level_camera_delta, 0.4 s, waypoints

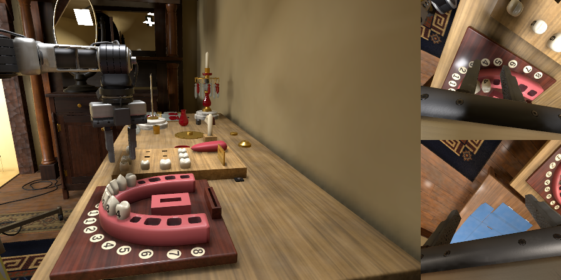R -327 11 202, 0 100 0, 46 0 89, 110. L -199 194 574, 0 100 -1, 88 0 47, 35. Base. Camera 298, 0 26 97, 100 -1 0

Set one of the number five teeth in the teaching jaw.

R500500500 L473524588501536500500
